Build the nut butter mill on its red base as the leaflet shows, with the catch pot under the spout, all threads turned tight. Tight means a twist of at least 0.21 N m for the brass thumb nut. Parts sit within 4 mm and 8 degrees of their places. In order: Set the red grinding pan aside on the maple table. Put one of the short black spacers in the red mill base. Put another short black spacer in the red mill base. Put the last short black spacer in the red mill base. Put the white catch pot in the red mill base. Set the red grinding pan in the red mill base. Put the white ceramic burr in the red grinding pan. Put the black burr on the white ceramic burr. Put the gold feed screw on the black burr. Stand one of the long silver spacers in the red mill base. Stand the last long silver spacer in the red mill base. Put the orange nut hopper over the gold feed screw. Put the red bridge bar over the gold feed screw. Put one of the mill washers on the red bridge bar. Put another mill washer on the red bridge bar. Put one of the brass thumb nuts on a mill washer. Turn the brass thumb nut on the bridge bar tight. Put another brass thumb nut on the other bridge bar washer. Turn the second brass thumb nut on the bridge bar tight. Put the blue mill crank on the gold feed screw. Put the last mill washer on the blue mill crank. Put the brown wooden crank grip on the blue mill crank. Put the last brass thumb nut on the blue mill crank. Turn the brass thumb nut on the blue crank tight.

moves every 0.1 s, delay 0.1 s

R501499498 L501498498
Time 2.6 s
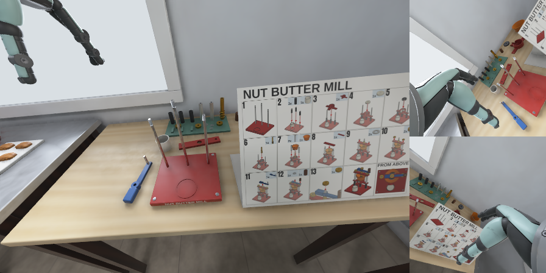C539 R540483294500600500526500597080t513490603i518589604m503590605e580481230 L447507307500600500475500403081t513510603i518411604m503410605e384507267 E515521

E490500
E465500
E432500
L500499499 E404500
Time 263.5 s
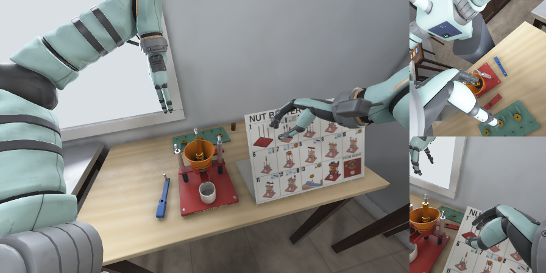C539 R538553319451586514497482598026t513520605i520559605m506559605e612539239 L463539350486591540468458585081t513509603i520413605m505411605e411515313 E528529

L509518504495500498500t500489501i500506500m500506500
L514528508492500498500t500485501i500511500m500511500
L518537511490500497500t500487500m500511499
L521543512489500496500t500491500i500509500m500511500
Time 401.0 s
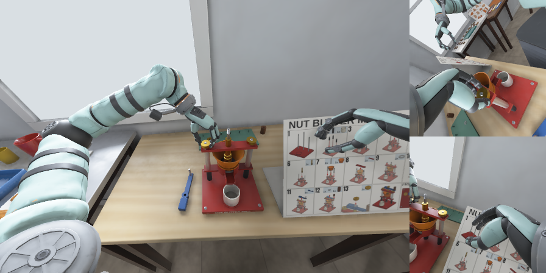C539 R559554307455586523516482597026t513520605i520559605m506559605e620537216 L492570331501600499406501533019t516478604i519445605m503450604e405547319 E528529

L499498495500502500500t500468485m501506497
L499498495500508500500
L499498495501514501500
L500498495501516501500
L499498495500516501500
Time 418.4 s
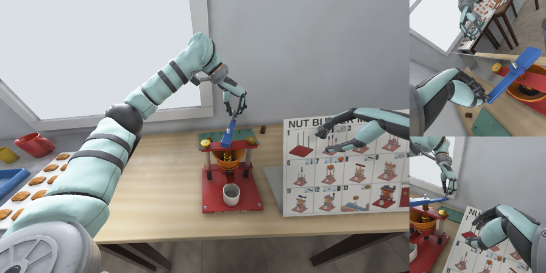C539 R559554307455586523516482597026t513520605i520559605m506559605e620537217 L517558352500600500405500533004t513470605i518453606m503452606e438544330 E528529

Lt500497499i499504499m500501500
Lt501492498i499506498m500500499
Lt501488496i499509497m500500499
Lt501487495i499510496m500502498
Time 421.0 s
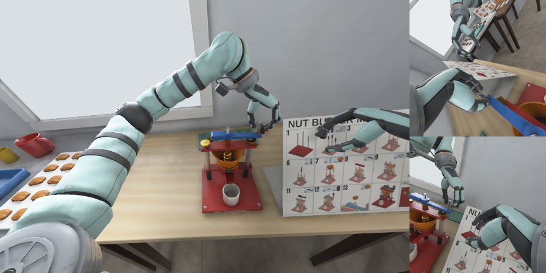C539 R559554307455586523516482597026t513520605i520559605m506559605e620537217 L532558332500600500406500533024t513479604i518442605m503443605e445544331 E528529

hold
hold
L499492499
L499485500
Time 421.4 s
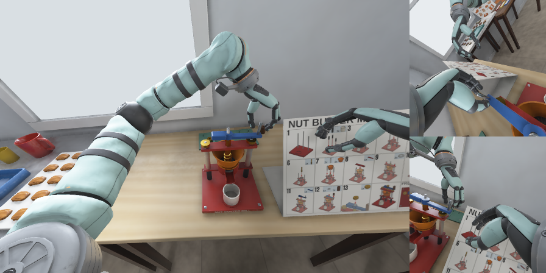C539 R559554307455586523516482597026t513520605i520559605m506559605e620537217 L532558332500600500406500533025t513480604i518442605m503443605e446544331 E528529

L500482506500498500500
L500483512500496500500
L499486513500496500500
L499490511500497500500
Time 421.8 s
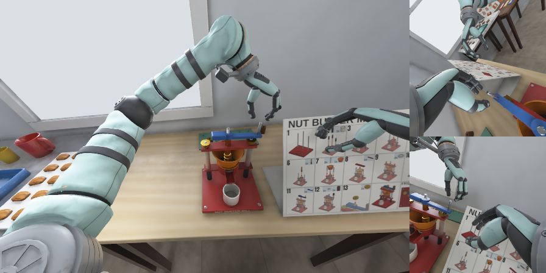C539 R559554307455586523516482597026t513520605i520559605m506559605e620537217 L532551336500600499404500529025t513480604i518442605m503443605e447540330 E528529

L499495506
hold
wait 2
Li500499500
Lt499507502i499491502m500507495
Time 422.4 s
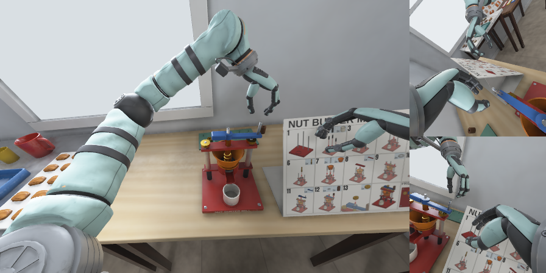C539 R559554307455586523516482597026t513520605i520559605m506559605e620537217 L532549338500600499404500527025t513480604i518442605m503443605e448538330 E528529

Lt499518501i497480501m501516482
Lt500526499i496476499m502520467
Lt501524497i496478497m501513466
Lm501504476
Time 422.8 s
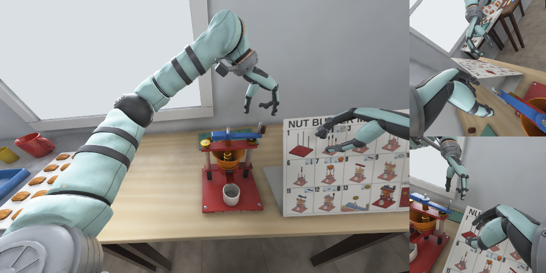C539 R559554307455586523516482597026t513520605i520559605m506559605e620537217 L532549338500600499404500527045t512499605i515420606m504462580e448538330 E528529

Lt500508498m500500490
Lm500500496
hold
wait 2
L499504503501497500500t500491500i499505501
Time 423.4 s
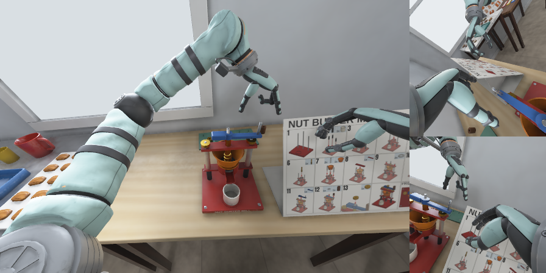C539 R559554307455586523516482597026t513520605i520559605m506559605e620537217 L532549338500600499404500527061t513511603i513411604m505463563e448538330 E528529

L499511509501495500500t500487496i499510499
L499517514500493499500t500483489i500514492
L500522517500491499500t500487488i500514487
L500528521500488500500t501488491i501510489
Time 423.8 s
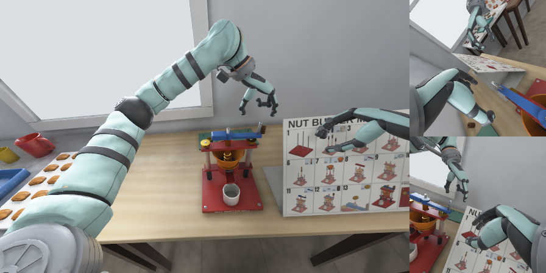C539 R559554307455586523516482597026t513520605i520559605m506559605e620537217 L532554342500600500402500521042t513497600i512422603m505463563e447541331 E528529

L500532524500487500500t501489496i501510494
L500533525500487500500t501491498i501510498
L499533526501486500500t500495499i500505499
L499533526501486500500i500505500
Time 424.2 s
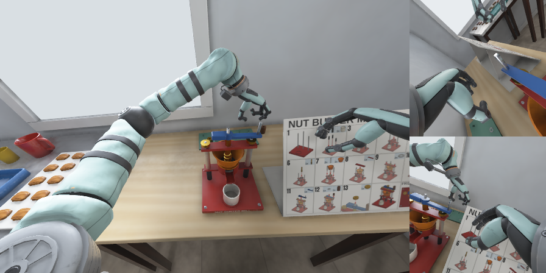C539 R559554307455586523516482597026t513520605i520559605m506559605e620537217 L533570354500600499400500499019t514483591i514438592m505463563e445550331 E528529

L500533525501486500500t500501500
L500533525501486500500t501500500i500502500
L500533525501486500500t500499500
L500534525500486500500i501503499m500500499
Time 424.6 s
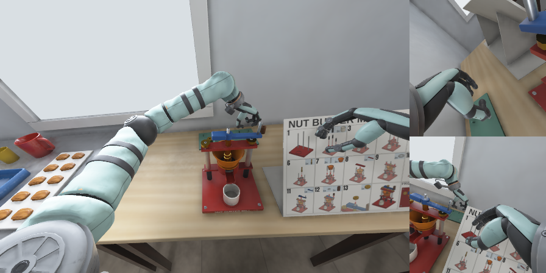C539 R559554307455586523516482597026t513520605i520559605m506559605e620537217 L533583364500600500402500481017t514482590i514441592m505464563e445556331 E528529

L500533525500487499500i500501500
L500532525501487499500t500499500
L500531524501487500500
L500528520501489500500i500499500m500500501
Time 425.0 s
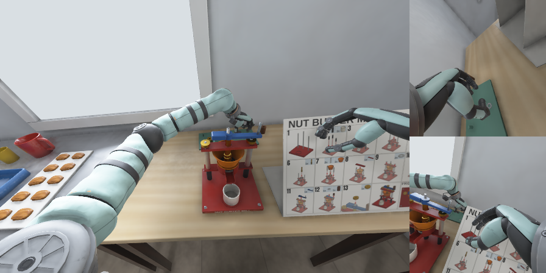C539 R559554307455586523516482597026t513520605i520559605m506559605e620537217 L533599376500600499408500462015t514480590i514442591m505464562e449562330 E528529

L500523515501491500500
L500517508501495500500
L500512502501498500500
L499506499
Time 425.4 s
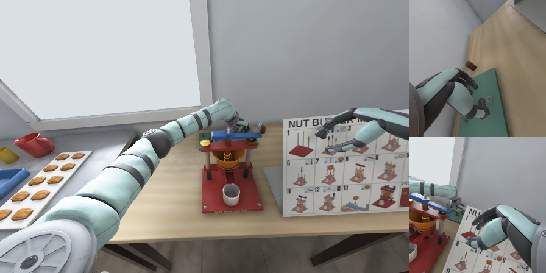C539 R559554307455586523516482597026t513520605i520559605m506559605e620537217 L533610383500600499413500450015t514480590i514441591m505464563e453567329 E528529

hold
hold
hold
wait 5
L498506499
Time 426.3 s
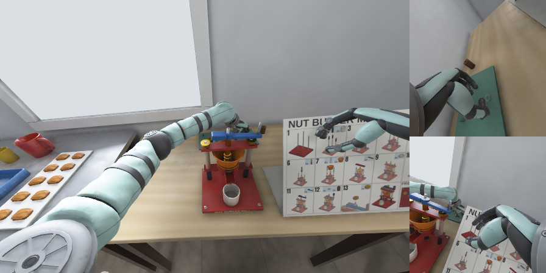C539 R559554307455586523516482597026t513520605i520559605m506559605e620537217 L533612383500600500414500450015t514480590i514441591m505464563e454568329 E528529

L498514499
L499516499
L499513499
L499506499
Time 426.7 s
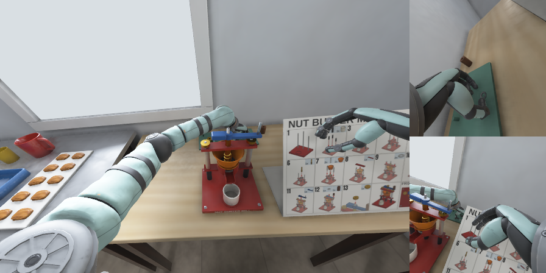C539 R559554307455586523516482597026t513520605i520559605m506559605e620537217 L533617383500600500414500450015t514480590i514441591m505464563e454570328 E528529

L499501499
hold
hold
Lt500497500i500502501
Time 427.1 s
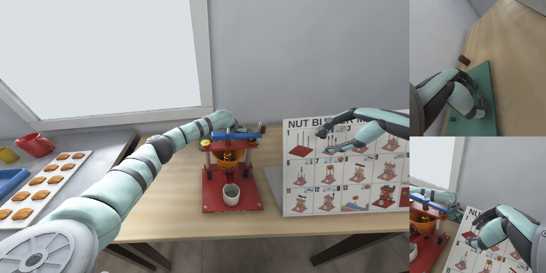C539 R559554307455586523516482597026t513520605i520559605m506559605e620537217 L533619384500600500414500450015t514480590i514442591m505464563e454571328 E528529

Lt500495500i500504501
hold
Lt501497500i501504501
Li501504500
Lt500499500i500504500
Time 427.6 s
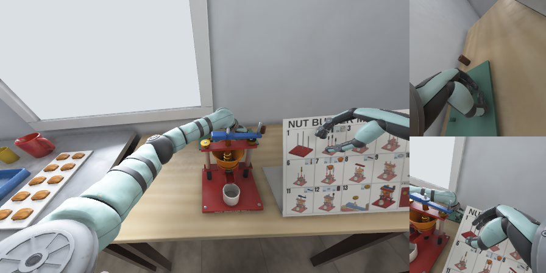C539 R559554307455586523516482597026t513520605i520559605m506559605e620537217 L533619384500600500414500450008t514475590i515445591m505464563e454571328 E528529

Lt500498500i500504501
Lt500498500i500504501
Lt500497500i500504501
Lt500497500i500504500
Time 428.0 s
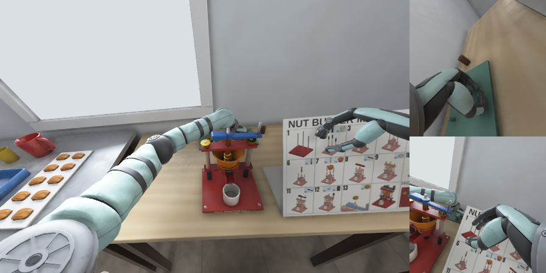C539 R559554307455586523516482597026t513520605i520559605m506559605e620537217 L533619384500600500414500450004t515473590i515449591m505464563e455571328 E528529

Lt500500499i500501499m500500499
Lt501498498i501503498m500500497
L498500499
L498497499t500496499i500504499m500500497
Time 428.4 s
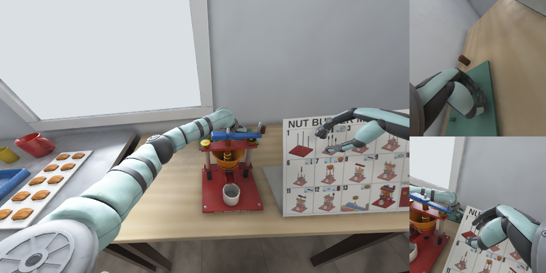C539 R559554307455586523516482597026t513520605i520559605m506559605e620537217 L533619384500600500414500450004t515474590i515450591m505464561e454571328 E528529

L499494498i500504499m500500497
L499491498
L499490499m500500497
L499490499
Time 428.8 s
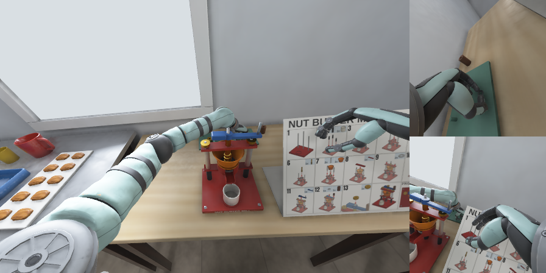C539 R559554307455586523516482597026t513520605i520559605m506559605e620537217 L533617383500600500414500450004t515473591i515450592m505464558e454570328 E528529

L499490498
L499493498m500499498
hold
hold
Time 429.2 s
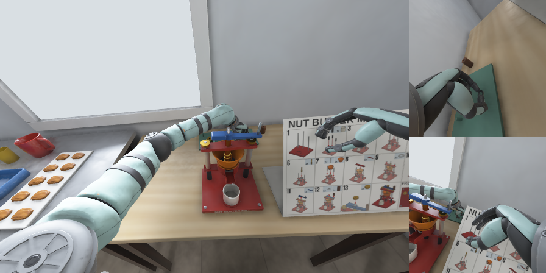C539 R559554307455586523516482597026t513520605i520559605m506559605e620537217 L533614383500600500414500450004t515473591i515450592m505463555e453569328 E528529

L498489495
L496479491e491489503
L493468486
L491460482
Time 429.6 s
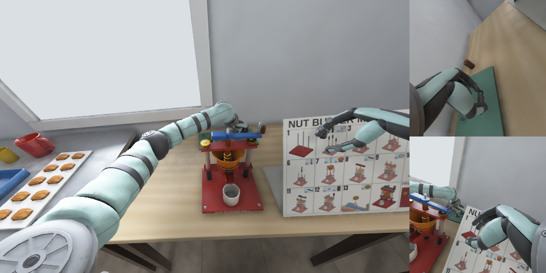C539 R559554307455586523516482597026t513520605i520559605m506559605e620537217 L532610382500600500414500450004t515473591i515450592m505463554e451567329 E528529

L490453479
L490451477
L489451475
L487453472
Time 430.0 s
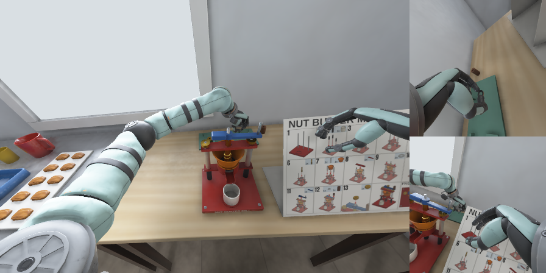C539 R559553307455586523516482597026t513520605i520559605m506559605e620537217 L528591373500600501414500449004t515473591i515450592m505463554e442558331 E528529

L485456467
L483460464
L482464461
L481466458
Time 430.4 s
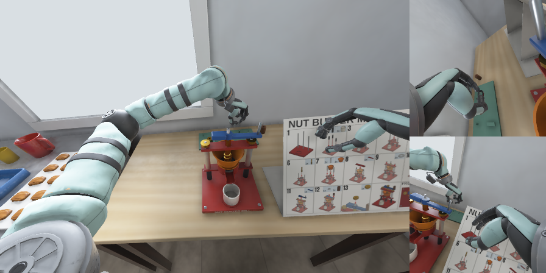C539 R559554307455586523516482597026t513520605i520559605m506559605e620537217 L522573360500600501414501449004t515473591i515450592m505463554e432547330 E528529

L481467457
L481469458
L483472461
L485477466
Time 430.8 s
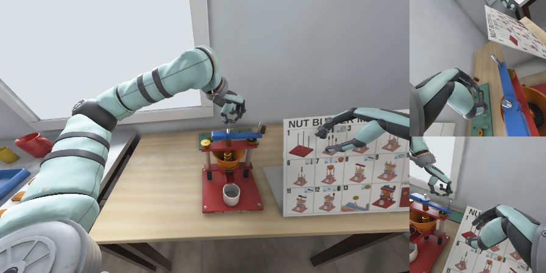C539 R559554307455586523516482597026t513520605i520559605m506559605e620537217 L514560342500600501414501449004t515473591i515450592m505463554e423537327 E528529

L490490477
L495503488
L498505496t500497498
L499501499t500498499i500502499m500500501
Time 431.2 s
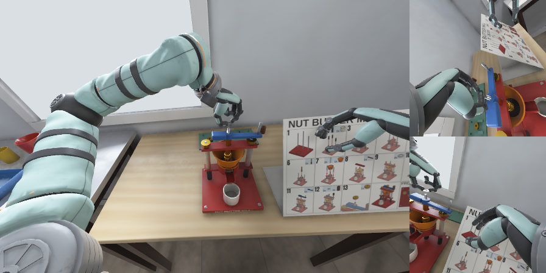C539 R559554307455586523516482597026t513520605i520559605m506559605e621537217 L510556332500600500414500450004t515473591i515450592m505463554e418533324 E528529

Lm500500502
hold
hold
L500500498
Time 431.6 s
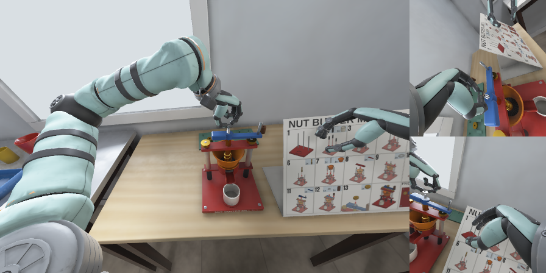C539 R559554307455586523516482597026t513520605i520559605m506559605e620537217 L509556332500600500414500450005t515474591i515450592m505463556e418533324 E528529

L500502498
L500503498
L499502499501500499500
hold
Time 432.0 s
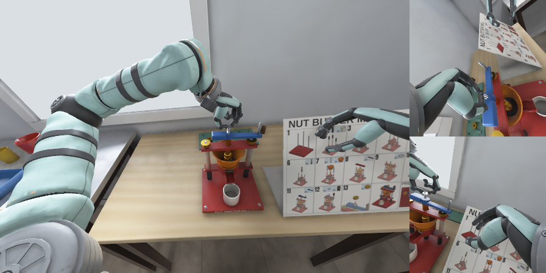C539 R559554307455586523516482597026t513520605i520559605m506559605e620537217 L510557332500600500414500450005t515474591i515450592m505463556e418534324 E528529

L499499498500500500500
hold
hold
L500500499
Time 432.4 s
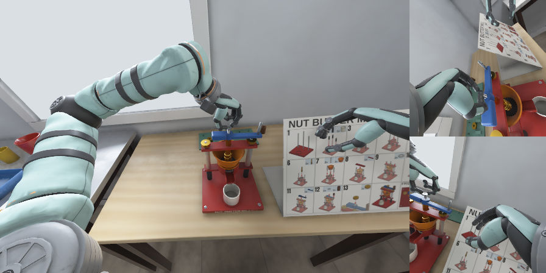C539 R559554307455586523516482597026t513520605i520559605m506559605e621537217 L509558332501600500414501450005t515474591i515450592m505463556e418534324 E528529

hold
hold
Li500503499m500501501
L499499499
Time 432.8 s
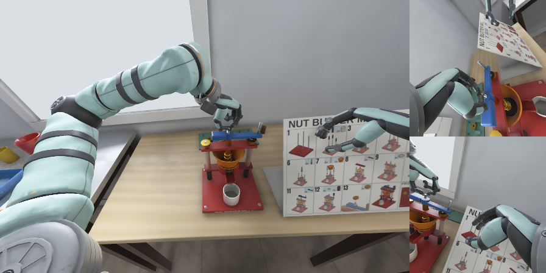C539 R559554307455586523516482597026t513520605i520559605m506559605e620537217 L510558332501600500414501450004t515473590i515450591m505463556e418534324 E528529

hold
hold
L499500498
hold
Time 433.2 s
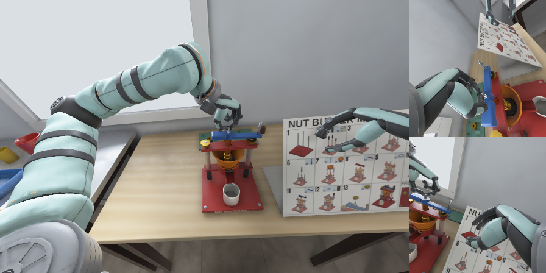C539 R559554307455586523516482597026t513520605i520559605m506559605e620537217 L509558332501600500414501450004t515473590i515450592m505464557e417534324 E528529

L500500499
hold
L499500499
L499500499
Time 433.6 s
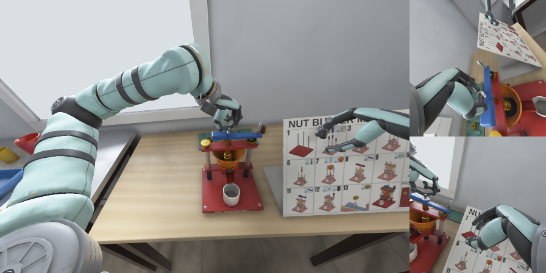C539 R559554307455586523516482597026t513520605i520559605m506559605e620537217 L510559332501600500414501450004t514474590i515450592m505464557e418534324 E528529

hold
Lt501497499
Lm500499499
hold
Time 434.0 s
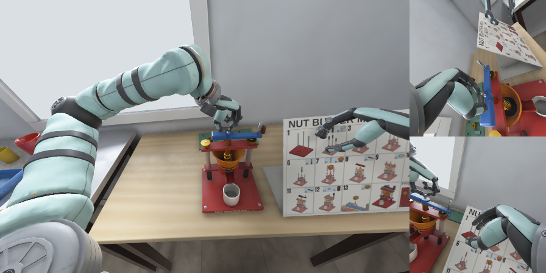C539 R559554307455586523516482597026t513520605i520559605m506559605e620537217 L509559332501600500414501450004t514474591i515451592m505464557e417535324 E528529

Lt500497499i501504499
L500499499i501504498
L500502499
L499506498t500496498
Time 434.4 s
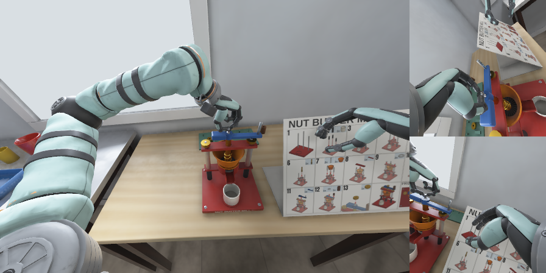C539 R559554307455586523516482597026t513520605i520559605m506559605e620537217 L510559332501600500414501450004t514474591i515451592m505463556e417535324 E528529

L499507498m500500499
L499506499
Lt501496498
hold
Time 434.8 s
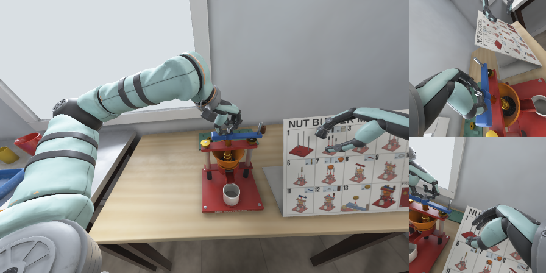C539 R559554307455586523516482597026t513520605i520559605m506559605e620537217 L509562332501600500414501450004t514474590i516451591m505463555e417536324 E528529

hold
Lm500500499
L500499499t500498499i500502499
Lt499500500i500501500m500500501
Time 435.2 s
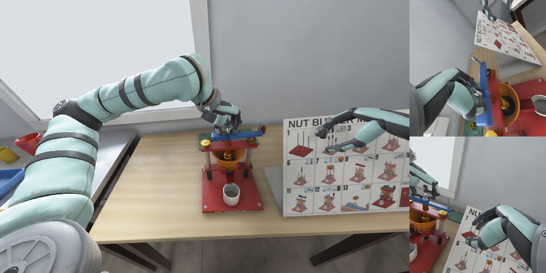C539 R559554307455586523516482597026t513520605i520559605m506559605e620537217 L509562332501600500414501450004t514474590i516451591m505463555e417536324 E528529

Lt500501500i500499500m500500501
Lt500502500i500498500
Lt500503500i500497500
Lt500504500i500496500
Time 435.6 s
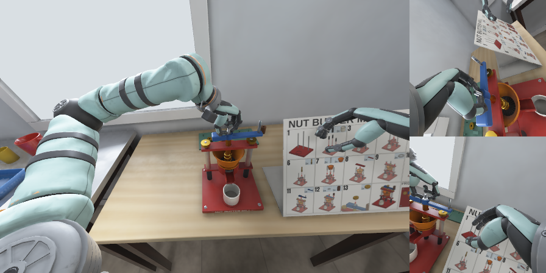C539 R559554307455586523516482597026t513520605i520559605m506559605e620537217 L510563332501600500414501450005t514474590i515450591m505463555e417536324 E528529

Lt500506500i499492500m500501502
Lm500501504
Lm500500505
Lm500500504
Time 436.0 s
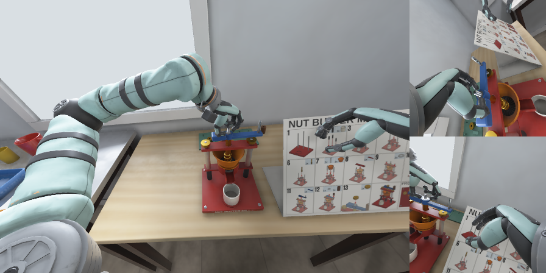C539 R559554307455586523516482597026t513520605i520559605m506559605e620537217 L510563332501600500414501450014t514480590i515443591m505464557e417536324 E528529

Lm500500503
Lm500500502
hold
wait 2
L499491499
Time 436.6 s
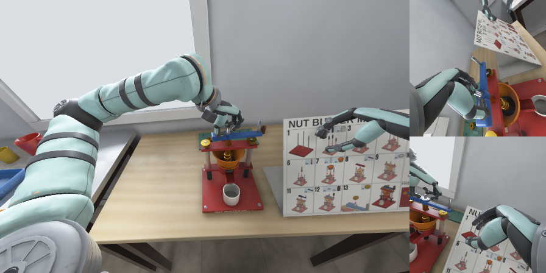C539 R559554307455586523516482597026t513520605i520559605m506559605e620537217 L510563332501600500414501450016t514481590i514441591m505463562e417536324 E528529

L501482500
L507479508501497499500t500499500
L515481517503493497500
L522484527504491496500
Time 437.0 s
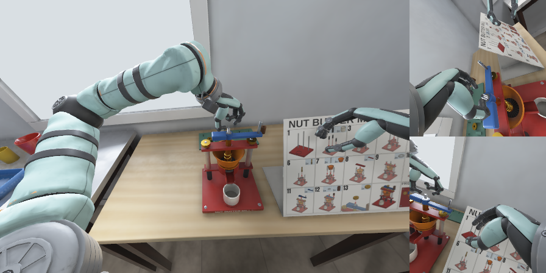C539 R559553307455586523516482597026t513520605i520559605m506559605e621537217 L511557333501600501415501448016t514481590i514441591m505463562e419534325 E528529

L526486533504489496500
L528487535505488495500
L528488535505487495500
L528491535505487495500
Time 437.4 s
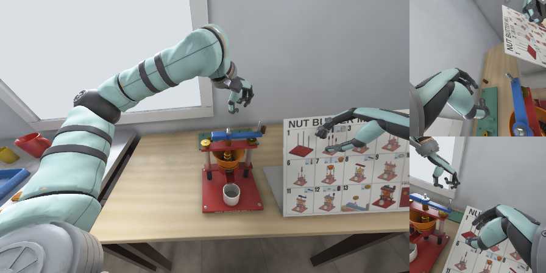C539 R559554307455586523516482597026t513520605i520559605m506559605e620537217 L522551347506600506424509436015t514480590i514441591m505463562e431533328 E528529

L528495534506487495500
L526501531506489495500
L521506526505490495500
L515508518503493496500
